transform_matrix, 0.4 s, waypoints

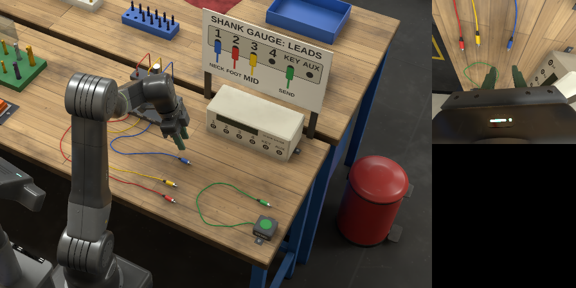R 532 -22 132, 8 -28 -96, 96 29 0, 35. Base. Camera -574 -675 1629, 58 28 -76, 47 -88 3
matrix: -0.276 0.958 0.080 0.532 0.915 0.287 -0.282 -0.022 -0.293 -0.005 -0.956 0.132; gripper: 0.035
base: 0.000 0.000 0.000

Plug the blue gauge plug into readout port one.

matrix: -0.057 0.998 0.019 0.555 0.938 0.060 -0.341 -0.002 -0.342 -0.002 -0.940 0.104
